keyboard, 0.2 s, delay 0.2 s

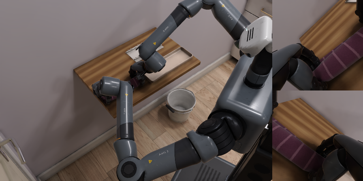R -5 1021 892, 0 100 -1, -60 1 80, 39, tips 17 19 123, 26 78 125, 6 72 124, -13 40 67. L -160 1020 785, 0 100 -2, 53 -1 -85, 36, tips 17 -18 124, 26 -71 125, 6 -71 125, -13 -40 67. Base. Camera 1887, -1 78 63, 100 1 0

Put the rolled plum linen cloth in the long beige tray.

R> x13 thumb 0 2 0 index 0 -4 -1 middle 0 -3 0 L> x14 thumb 0 -2 0 index -1 3 0 middle 0 3 0
